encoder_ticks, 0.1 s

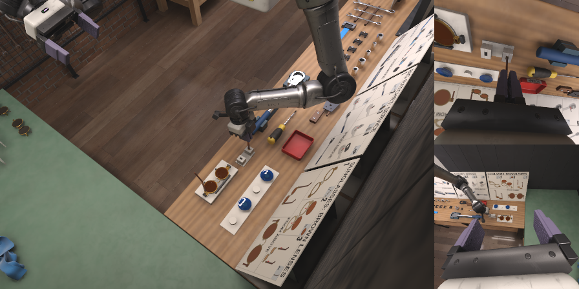R joints 70 22 -38 84 107 -87 134, 568 -49 630, -14 85 -51, 98 21 7, 94. L joints 0 29 -42 114 14 -102 -43, 292 204 109, -1 20 -98, -100 -3 1, 3. Torso joints 630. Camera 804 602 1070, -37 -41 -84, -61 78 -11
2841,2298,1614,3008,3260,1059,3576,94,2047,2383,1572,3344,2206,890,1564,3,630

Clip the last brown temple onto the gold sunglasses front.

2841,2298,1614,3008,3260,1059,3576,94,2048,2384,1574,3356,2210,877,1565,0,630
